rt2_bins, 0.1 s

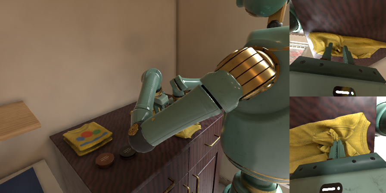R 396 -18 42, 3 -14 -99, -100 3 -3, 3. L 425 113 115, 6 -31 -95, 100 -5 8, 33. Base. Camera -73 672 487, 69 -64 -35, -70 -72 -6

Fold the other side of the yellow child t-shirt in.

0 128 131 128 128 128 128 252 128 128 128 128 128 128 178 128 128 128
